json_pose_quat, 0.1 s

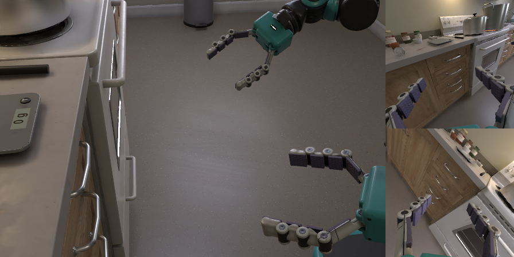R 578 -193 885, 84 37 -40, 52 -75 41, 90. L 591 236 930, 81 -54 -23, -53 -84 10, 116. Camera 752 626 1322, -10 -81 -58, -99 12 0
{"right": {"position": [0.578, -0.193, 0.885], "rotation": [0.013, 0.757, 0.356, 0.548], "gripper": 0.090}, "left": {"position": [0.591, 0.236, 0.930], "rotation": [0.208, 0.760, -0.187, 0.587], "gripper": 0.116}}

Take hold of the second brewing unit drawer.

{"right": {"position": [0.619, -0.157, 0.857], "rotation": [0.058, 0.752, 0.420, 0.504], "gripper": 0.083}}
